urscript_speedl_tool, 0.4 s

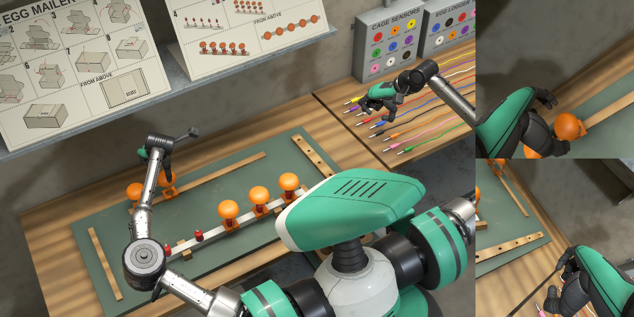R 307 1124 1236, -2 100 0, -80 -1 61, 18, tips 17 24 107, 17 70 108, 6 44 74, -10 40 66, -21 39 59. L -317 1168 1123, 0 100 -1, 46 -1 -89, 68, tips 15 -5 124, 24 -88 125, 7 -88 125, -10 -40 66, -21 -39 59. Base. Camera 1306, -6 71 70, 100 9 0

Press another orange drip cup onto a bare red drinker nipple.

speedl(in_tool([0.000, 0.000, 0.000, 0.00, 0.00, 0.00]), a=5) # right
rq_move(207) # right
set_thumb([0.000, 0.000, 0.000]) # right
set_index([0.000, 0.000, 0.000]) # right
set_middle([0.000, 0.000, 0.000]) # right
set_ring([0.000, 0.000, 0.000]) # right
set_little([0.000, 0.000, 0.000]) # right
speedl(in_tool([0.001, 0.007, 0.023, 0.01, -0.01, -0.02]), a=5) # left
rq_move(74) # left
set_thumb([0.000, 0.000, 0.000]) # left
set_index([0.000, 0.000, 0.000]) # left
set_middle([0.000, 0.000, 0.000]) # left
set_ring([0.000, 0.000, 0.000]) # left
set_little([0.000, 0.000, 0.000]) # left
set_base([0.000, 0.000, 0.000])
